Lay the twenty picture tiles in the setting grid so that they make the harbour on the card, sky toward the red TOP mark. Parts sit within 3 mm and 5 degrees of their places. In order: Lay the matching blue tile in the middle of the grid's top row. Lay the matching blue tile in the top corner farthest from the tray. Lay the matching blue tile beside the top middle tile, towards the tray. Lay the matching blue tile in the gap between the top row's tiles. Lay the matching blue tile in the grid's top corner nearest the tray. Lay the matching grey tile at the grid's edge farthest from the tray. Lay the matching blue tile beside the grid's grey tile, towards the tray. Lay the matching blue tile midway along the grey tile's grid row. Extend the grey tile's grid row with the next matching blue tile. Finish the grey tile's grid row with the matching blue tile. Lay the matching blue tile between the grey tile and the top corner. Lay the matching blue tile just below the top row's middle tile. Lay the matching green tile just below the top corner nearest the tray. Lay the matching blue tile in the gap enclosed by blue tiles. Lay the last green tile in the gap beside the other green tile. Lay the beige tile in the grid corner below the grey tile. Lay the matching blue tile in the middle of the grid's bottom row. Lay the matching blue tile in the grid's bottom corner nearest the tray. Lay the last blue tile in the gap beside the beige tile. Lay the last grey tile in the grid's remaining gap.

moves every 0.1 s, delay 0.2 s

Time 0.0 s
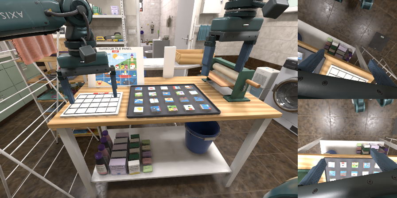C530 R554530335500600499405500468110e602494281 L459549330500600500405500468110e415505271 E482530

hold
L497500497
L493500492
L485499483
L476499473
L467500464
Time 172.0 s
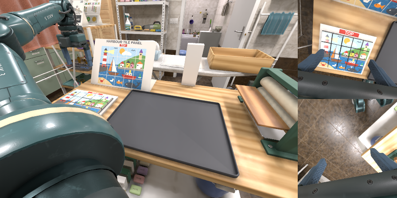C534 R623528219499600500434500575110e592493153 L419550394500600500596500471110e415515322 E549534

hold
hold
hold
hold
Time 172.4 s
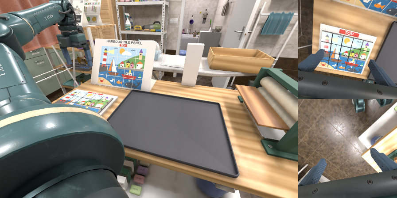C534 R623528219499600500434500575110e592493153 L419550394500600500596500471110e415515322 E549534

done
